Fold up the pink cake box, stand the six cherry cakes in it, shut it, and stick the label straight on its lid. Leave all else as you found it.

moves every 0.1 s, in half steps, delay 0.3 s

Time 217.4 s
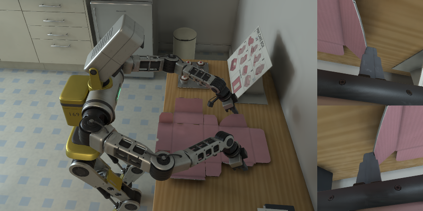C543 R595774440554584495508501600000e503723405 L601774524554584496507500600000e514728571

R503504543518500500500 L497506460481500503500
R502510536521500500500 L498512467479500503500
R502514533523500499500 L498512467479500503500
R502520527524500500500 L498518473477500504500
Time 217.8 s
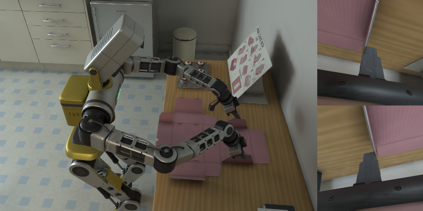C543 R596771452555584500508495600000e506721412 L600771512554584492507505600000e517727564

R501526520523500502500 L499526477477500504500
R502530517523500502500 L500530482477498504500
R503530519523500502500 L499530480478498506500e496518498
R504528529521500503500 L499528469478500506500e496518490
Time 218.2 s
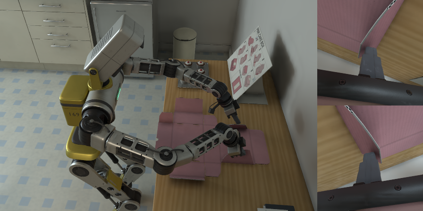C543 R596774459555582514508478597000e506724412 L600774506552583478506522597000e516731564

R504524539518500503500 L499526459480500504500e497518481
R502520533511500501500 L498520467489500502500
R500518516 L498516489
R501512504 L499510496
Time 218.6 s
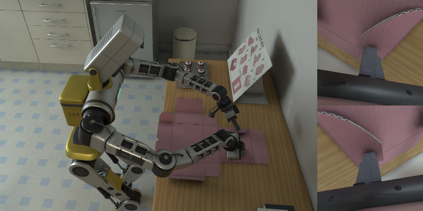C543 R597780464554580527509462592000e505730413 L600780500549580465504538592000e515735563

hold
hold
hold
R500496500 L501496502
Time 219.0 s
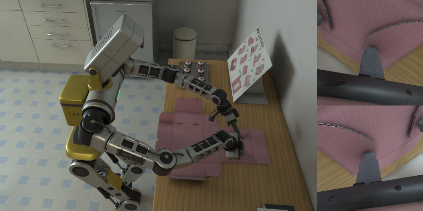C543 R597782467554579530509460591000e505732416 L599783497549579463504541591000e515737560

R500462487 L502462514
R499424474 L502424527
R498404464 L503404534
R493412464500500503500 L499412535500502503500
R468458454492496512500 L475458551510504512500
R440504443483494523500 L448506566523506520500e493478543
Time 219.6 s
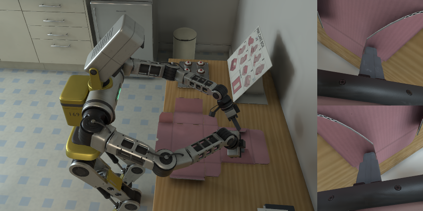C543 R597774464554579530509460591000e505728412 L600774500549579463504541591000e515734564

R429526437477494528500 L438526572527506525500
R428528435475492529500 L437528573528506526500
R425528435475492529500 L437528573528508526500
R425528435476492531500 L435528575528508526500
